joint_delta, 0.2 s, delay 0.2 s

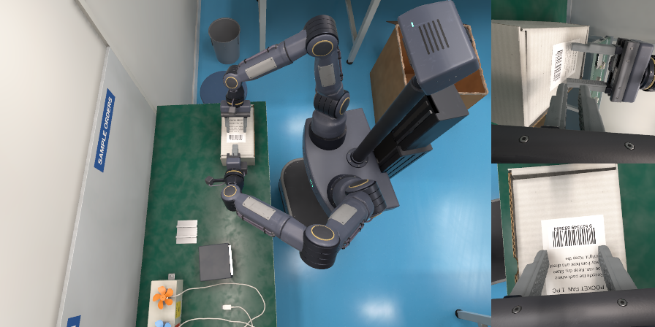R joints -38 21 -50 103 26 60 -103, 450 -178 912, 11 42 -90, 98 -19 4, 56. L joints 13 46 38 90 28 51 -10, 470 -75 951, -17 -91 -38, -7 -37 93, 12. Torso joints 399. Base. Camera 466 361 1960, -2 -35 -94, -98 19 -5

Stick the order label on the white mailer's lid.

R496503506502503493507500 L499501500499500501500500 B500500500
